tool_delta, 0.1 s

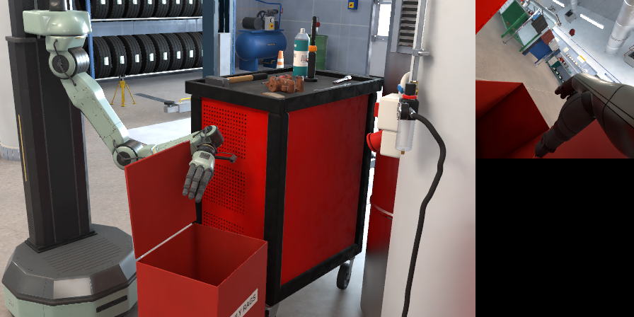R -123 662 1636, -26 86 -43, 2 -44 -90, 115, tips 20 -13 147, 28 125 149, 5 125 150, -17 126 146. Camera 1322, 1 31 95, 100 -2 0

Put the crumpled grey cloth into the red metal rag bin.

R495510481499502502500t500500500i500500500m500500500r500500500
